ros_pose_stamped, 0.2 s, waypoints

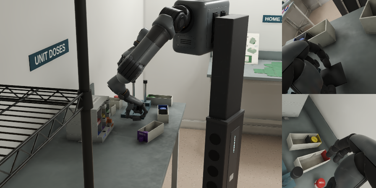R 516 -32 221, 1 -1 -100, 58 82 0, 72, tips 17 3 124, 28 91 125, 6 91 124, -13 40 67. L 316 166 26, 0 0 -100, 57 82 0, 22, tips 17 -20 108, 26 -71 110, 6 -44 68, -13 -40 59. Base. Camera -805 1634 771, 57 -76 -31, -80 -60 0
right_pose: {position: {x: 0.5163, y: -0.0325, z: 0.2207}, orientation: {x: 0.302, y: 0.953, z: -0.002, w: 0.006}}
right_gripper: {position: 0.0715}
right_thumb: {thumb_x: 0.0172, thumb_y: 0.0028, thumb_z: 0.1238}
right_index: {index_x: 0.0276, index_y: 0.0908, index_z: 0.1246}
right_middle: {middle_x: 0.0056, middle_y: 0.0907, middle_z: 0.1244}
right_ring: {ring_x: -0.0131, ring_y: 0.0402, ring_z: 0.0666}
left_pose: {position: {x: 0.3160, y: 0.1656, z: 0.0260}, orientation: {x: 0.297, y: 0.955, z: -0.002, w: 0.002}}
left_gripper: {position: 0.0216}
left_thumb: {thumb_x: 0.0167, thumb_y: -0.0196, thumb_z: 0.1080}
left_index: {index_x: 0.0262, index_y: -0.0713, index_z: 0.1096}
left_middle: {middle_x: 0.0056, middle_y: -0.0440, middle_z: 0.0676}
left_ring: {ring_x: -0.0133, ring_y: -0.0403, ring_z: 0.0594}
base: {forward: 0.0000, left: 0.0000, turn_left: 0.000}

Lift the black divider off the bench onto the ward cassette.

right_pose: {position: {x: 0.5162, y: -0.0325, z: 0.2208}, orientation: {x: 0.302, y: 0.953, z: -0.002, w: 0.006}}
right_gripper: {position: 0.0718}
right_thumb: {thumb_x: 0.0170, thumb_y: 0.0025, thumb_z: 0.1238}
right_index: {index_x: 0.0276, index_y: 0.0915, index_z: 0.1246}
right_middle: {middle_x: 0.0056, middle_y: 0.0912, middle_z: 0.1244}
right_ring: {ring_x: -0.0131, ring_y: 0.0406, ring_z: 0.0663}
left_pose: {position: {x: 0.3174, y: 0.1675, z: 0.0609}, orientation: {x: 0.318, y: 0.948, z: -0.002, w: 0.002}}
left_gripper: {position: 0.0070}
left_thumb: {thumb_x: 0.0181, thumb_y: -0.0231, thumb_z: 0.1067}
left_index: {index_x: 0.0262, index_y: -0.0664, index_z: 0.1081}
left_middle: {middle_x: 0.0056, middle_y: -0.0440, middle_z: 0.0656}
left_ring: {ring_x: -0.0133, ring_y: -0.0413, ring_z: 0.0584}
